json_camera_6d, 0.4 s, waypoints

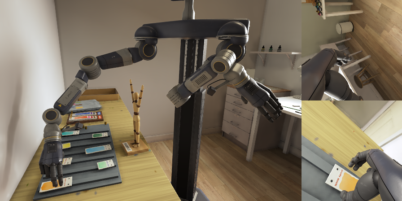R -355 298 708, -1 97 24, 35 23 -91, 56, tips 15 11 124, 24 83 126, 6 82 126, -10 40 66, -21 39 60. L 409 36 693, 57 50 66, -41 -52 75, 96, tips 15 12 123, 21 -106 124, 4 -106 125, -13 -107 122, -28 -104 102. Base. Camera 533, 1 -96 -27
{"right": {"position": [-0.355, 0.298, 0.708], "rotation": [0.938, -0.079, 0.336, 0.346, 0.230, -0.910], "gripper": 0.056, "thumb": [0.015, 0.011, 0.124], "index": [0.024, 0.083, 0.126], "middle": [0.006, 0.082, 0.126], "ring": [-0.010, 0.040, 0.066], "little": [-0.021, 0.039, 0.060]}, "left": {"position": [0.409, 0.036, 0.693], "rotation": [-0.714, 0.694, 0.088, -0.411, -0.518, 0.750], "gripper": 0.096, "thumb": [0.015, 0.012, 0.123], "index": [0.021, -0.106, 0.124], "middle": [0.004, -0.106, 0.125], "ring": [-0.013, -0.107, 0.122], "little": [-0.028, -0.104, 0.102]}, "base": [0.000, 0.000, 0.000]}

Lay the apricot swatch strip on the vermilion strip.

{"right": {"position": [-0.359, 0.321, 0.716], "rotation": [0.939, -0.079, 0.336, 0.345, 0.231, -0.910], "gripper": 0.057, "thumb": [0.015, 0.011, 0.124], "index": [0.024, 0.082, 0.126], "middle": [0.006, 0.082, 0.126], "ring": [-0.010, 0.040, 0.066], "little": [-0.021, 0.039, 0.059]}, "left": {"position": [0.409, 0.036, 0.693], "rotation": [-0.715, 0.693, 0.088, -0.411, -0.519, 0.750], "gripper": 0.096, "thumb": [0.015, 0.012, 0.123], "index": [0.021, -0.106, 0.124], "middle": [0.004, -0.106, 0.125], "ring": [-0.013, -0.107, 0.122], "little": [-0.028, -0.104, 0.102]}, "base": [0.000, 0.000, 0.000]}
